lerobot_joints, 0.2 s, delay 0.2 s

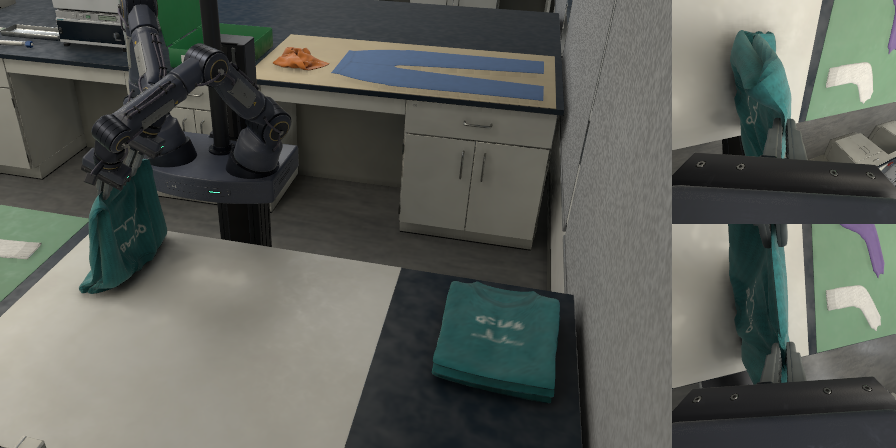R joints -70 33 -36 109 -27 63 47, 386 -81 274, 21 -40 -89, 0 -91 41, 6. L joints -33 54 -16 61 22 77 15, 520 -82 273, -21 -40 -89, 1 -91 41, 5. Torso joints 572. Base. Camera 1819 888 1128, -82 -22 -53, -26 96 0
{"right_j1.pos": -70.0, "right_j2.pos": 32.7, "right_j3.pos": -36.4, "right_j4.pos": 108.5, "right_j5.pos": -27.0, "right_j6.pos": 63.3, "right_j7.pos": 46.8, "right_grip.pos": 6, "left_j1.pos": -32.6, "left_j2.pos": 53.9, "left_j3.pos": -16.0, "left_j4.pos": 60.7, "left_j5.pos": 21.9, "left_j6.pos": 77.5, "left_j7.pos": 15.0, "left_grip.pos": 4, "t1.pos": 572.2, "forward.pos": 0.0, "left.pos": 0.0, "turn_left.pos": 0.0}

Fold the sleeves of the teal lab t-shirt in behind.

{"right_j1.pos": -69.1, "right_j2.pos": 41.8, "right_j3.pos": -33.0, "right_j4.pos": 106.9, "right_j5.pos": -23.6, "right_j6.pos": 58.1, "right_j7.pos": 51.0, "right_grip.pos": 5, "left_j1.pos": -28.3, "left_j2.pos": 53.0, "left_j3.pos": -15.9, "left_j4.pos": 68.4, "left_j5.pos": 21.4, "left_j6.pos": 71.5, "left_j7.pos": 8.3, "left_grip.pos": 0, "t1.pos": 572.2, "forward.pos": 0.0, "left.pos": 0.0, "turn_left.pos": 0.0}
